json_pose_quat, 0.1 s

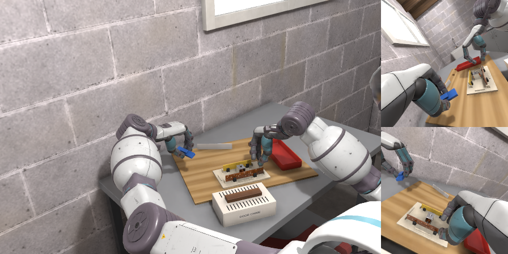R 784 -228 941, 12 19 -98, 96 -27 6, 21, tips 22 38 152, 30 79 154, 6 80 154. L 952 -17 973, 8 -39 -92, -19 90 -40, 15, tips 21 -40 152, 28 -76 154, 6 -76 154. Camera -62 527 1645, 78 -44 -45, -52 -85 -7
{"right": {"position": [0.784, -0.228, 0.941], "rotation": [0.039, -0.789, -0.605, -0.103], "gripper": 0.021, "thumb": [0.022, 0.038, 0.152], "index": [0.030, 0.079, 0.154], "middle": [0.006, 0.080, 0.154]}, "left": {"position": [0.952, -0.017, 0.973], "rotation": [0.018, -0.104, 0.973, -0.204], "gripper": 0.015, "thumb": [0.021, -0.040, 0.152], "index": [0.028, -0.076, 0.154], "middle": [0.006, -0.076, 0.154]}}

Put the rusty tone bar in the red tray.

{"right": {"position": [0.785, -0.229, 0.932], "gripper": 0.027, "thumb": [0.021, 0.034, 0.153], "index": [0.030, 0.081, 0.155], "middle": [0.006, 0.082, 0.155]}, "left": {"gripper": 0.001, "thumb": [0.025, -0.078, 0.136], "index": [0.029, -0.050, 0.143], "middle": [0.007, -0.063, 0.148]}}
